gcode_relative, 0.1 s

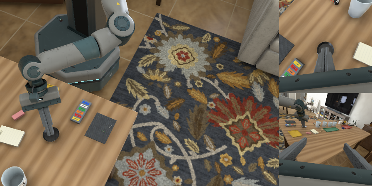R 645 -62 225, 56 78 -26, 83 -55 13, 128. L 743 506 22, 31 39 -87, 78 -62 0, 1. Camera 1008 937 1070, -48 -20 -85, -52 85 10

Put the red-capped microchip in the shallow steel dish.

T2 G91 G1 X0.0 Y-0.1 Z-0.5 A-0.3 B-0.4 C0.0 S10.7
